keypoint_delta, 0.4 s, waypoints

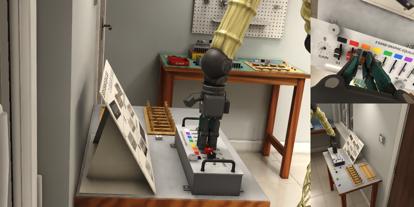R 181 437 1157, -1 100 -1, -8 1 100, 13. Camera 517, 2 28 96, 100 -7 0

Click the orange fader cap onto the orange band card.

R501510498499501514501501488
